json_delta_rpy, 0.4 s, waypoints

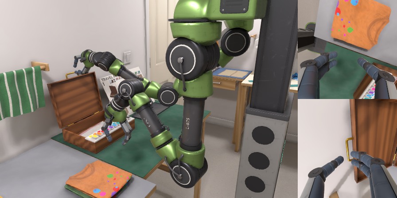R 849 8 372, 85 1 -53, -53 0 -85, 17, tips 0 -18 145, 12 16 147, -12 16 147. L 400 215 163, 1 0 -100, 96 26 1, 49, tips 0 34 145, 12 -32 146, -12 -33 147. Base. Camera -173 839 640, 52 -78 -34, -84 -55 -2

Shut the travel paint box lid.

{"right": {"position": {"x": 41.7, "y": -0.9, "z": -27.2}, "rotation": {"roll": 0.1, "pitch": -0.1, "yaw": 0.1}, "thumb": {"thumb_x": 0.0, "thumb_y": 0.1, "thumb_z": 0.0}, "index": {"index_x": 0.0, "index_y": -0.1, "index_z": 0.0}, "middle": {"middle_x": 0.0, "middle_y": 0.6, "middle_z": 0.1}}, "left": {"position": {"x": -5.3, "y": 1.3, "z": -1.4}, "rotation": {"roll": 0.1, "pitch": 0.2, "yaw": 0.0}, "grip": 0.40, "thumb": {"thumb_x": 0.0, "thumb_y": 0.8, "thumb_z": 0.0}, "index": {"index_x": 0.0, "index_y": 0.2, "index_z": 0.1}, "middle": {"middle_x": 0.0, "middle_y": 0.0, "middle_z": 0.2}}}
